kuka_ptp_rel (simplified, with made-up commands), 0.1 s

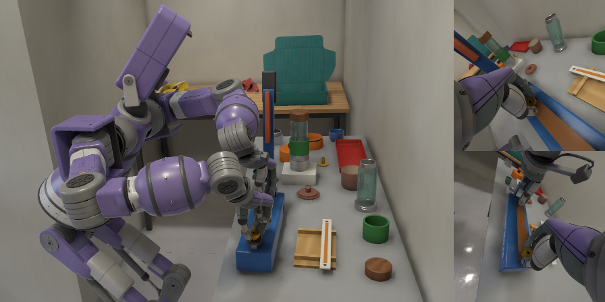R joints 126 64 -83 88 117 -72 -47, 546 -265 101, 0 0 -100, 35 94 0, 21, tips 15 28 124, 24 65 125, 6 64 126, -10 43 56. L joints 140 -10 -101 67 89 -115 145, 524 -66 101, 0 0 -100, -28 -96 0, 22, tips 16 -28 125, 25 -64 126, 6 -65 126, -11 -43 56. Torso joints 299. Base. Camera 828 -1176 682, -32 87 -37, 95 32 -6

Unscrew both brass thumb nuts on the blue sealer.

R: PTP_REL {A1 0.46, A2 1.52, A3 -0.49, A4 3.51, A5 -3.89, A6 3.23, A7 8.57}
R: GRIP(24.1)
R: SET_index({index_x -0.3, index_y 2.0, index_z 0.3})
R: SET_middle({middle_x 0.0, middle_y 1.3, middle_z 0.5})
L: PTP_REL {A1 0.50, A2 1.77, A3 0.20, A4 4.17, A5 -2.04, A6 2.06, A7 -3.65}
L: GRIP(24.4)
L: SET_thumb({thumb_x 0.1, thumb_y 2.0, thumb_z 0.4})
L: SET_index({index_x 0.3, index_y -2.2, index_z 0.3})
